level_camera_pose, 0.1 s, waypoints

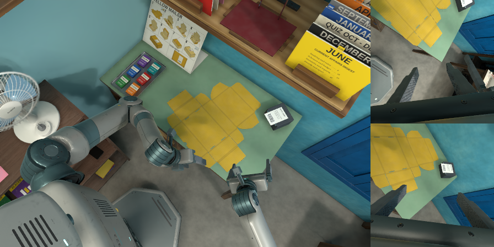R 276 1008 188, 32 73 61, 90 -44 5, 128. L 43 1003 193, 50 87 3, 87 -50 5, 70. Base. Camera 1369, 0 94 35, 100 0 0
R569752297532573561590456505128 L511751298550587503587450505070 B500500500

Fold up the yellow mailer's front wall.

R568752297532573560590457505128 L510751298 B512490529
